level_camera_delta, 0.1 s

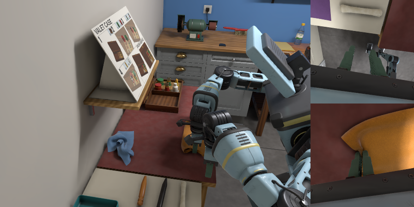R 200 804 903, 1 100 4, 19 -4 98, 5. L 203 667 644, 0 100 -1, 26 1 97, 34. Base. Camera 818, 1 52 85, 100 -2 0

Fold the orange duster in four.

R501489505492500501495 L500500500
